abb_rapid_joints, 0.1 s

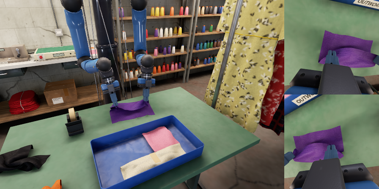R joints -13 -1 110 2 -90 22, 483 -115 74, 31 10 -94, -12 -98 -15, 2. L joints -17 3 103 5 -88 12, 499 67 65, 28 -18 -94, -12 -98 15, 1. Torso joints 716. Base. Camera 1227 -285 548, -79 36 -49, 42 91 -1
T_ROB_R: MoveAbsJ [-13.1,-1.1,109.9,1.7,-89.6,21.5], vmax, fine, tool0;
T_ROB_R: g_MoveTo 1.9;
T_ROB_L: MoveAbsJ [-17.0,3.4,103.2,4.9,-87.9,11.9], vmax, fine, tool0;
T_ROB_L: g_MoveTo 1.4;
Set_torso [716.3];
Set_base [0.0,0.0,0.0];

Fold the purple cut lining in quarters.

T_ROB_R: MoveAbsJ [-11.9,4.1,102.6,2.4,-92.3,20.1], vmax, fine, tool0;
T_ROB_R: g_MoveTo 3.4;
T_ROB_L: MoveAbsJ [-16.9,8.6,96.0,4.4,-90.6,11.3], vmax, fine, tool0;
T_ROB_L: g_MoveTo 3.0;
Set_base [0.1,0.0,0.0];
